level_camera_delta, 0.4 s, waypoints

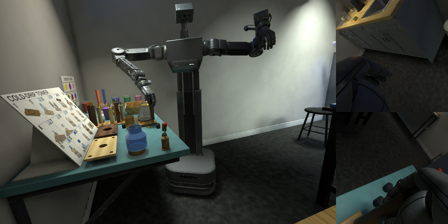R -114 167 901, 0 100 0, 66 0 -75, 16, tips 13 24 104, 20 54 105, 5 53 105, -9 36 47, -18 35 42. L 511 -97 864, 0 100 0, 22 0 97, 81, tips 13 10 103, 18 -89 104, 3 -90 105, -11 -90 102, -24 -88 86. Base. Camera 1032, -2 24 97, 100 7 0

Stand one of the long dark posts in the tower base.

R500524500500500500485t503523491i498487496m500488495r500500500l500500500 L500500500500500500500 B500500500
